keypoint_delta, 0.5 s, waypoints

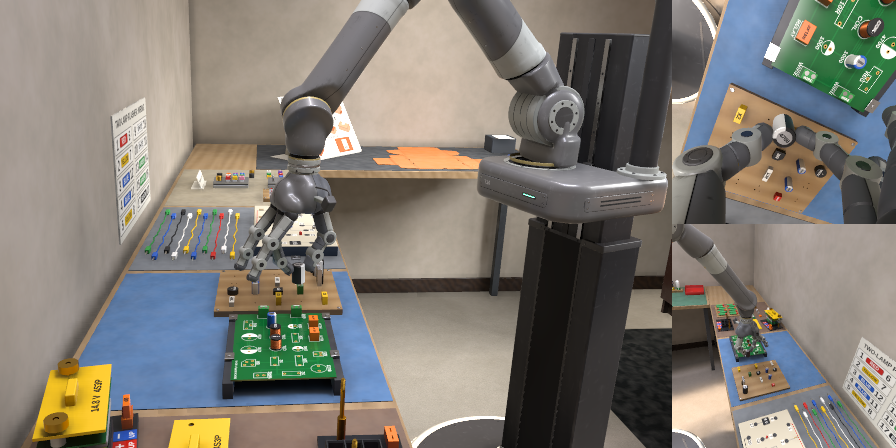R -57 418 1134, -3 100 -1, -86 -4 -50, 21, tips 0 -23 176, 30 106 171, 0 21 179, -30 105 171. Base. Camera 518, 1 29 96, 100 -3 0

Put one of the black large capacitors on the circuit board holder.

R476500456481500500527501493t500505498i500500500m500493498r500500500 B500500500
